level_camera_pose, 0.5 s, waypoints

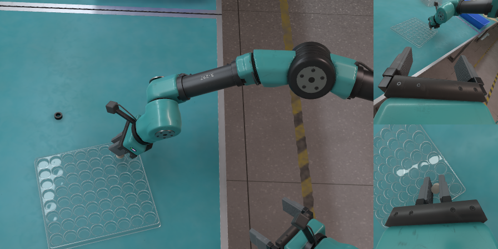R -136 1317 1010, -64 76 14, 20 -1 98, 16. L 219 1126 673, -68 22 70, 71 -6 70, 94. Camera 1379, 3 77 64, 100 -4 0
R466829502436576514520499598016 L555781418432522570571494570094

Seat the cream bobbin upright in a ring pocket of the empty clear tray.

R466835503436576514520499598012
